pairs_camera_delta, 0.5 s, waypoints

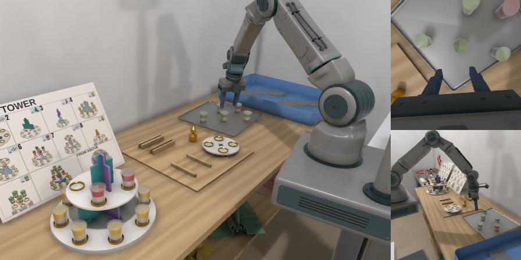R 145 -113 1471, -11 84 53, 91 -13 40, 54. Camera 630, 6 -90 -43

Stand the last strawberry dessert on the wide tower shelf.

position x=+65 y=-36 z=+168 rotation rx=+2.1 ry=-0.3 rz=+0.6
